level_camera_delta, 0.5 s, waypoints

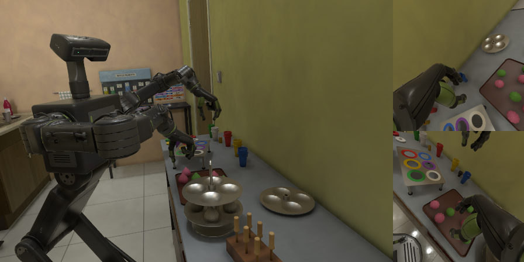R -84 342 912, -10 99 13, 85 1 53, 50, tips 14 15 124, 24 79 125, 7 79 125, -10 40 66, -22 39 59. L 42 224 1081, -1 100 -5, -99 0 15, 32, tips 15 -23 124, 24 -70 125, 6 -70 125, -10 -40 66, -22 -39 60. Base. Camera 479, -2 25 97, 100 7 0

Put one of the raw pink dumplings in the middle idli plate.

R509548607505470502501t500500500i500500500m500500500r500500500l500500500 L495483585506470500500t500501500i500500500r500500500l500500500 B500500500
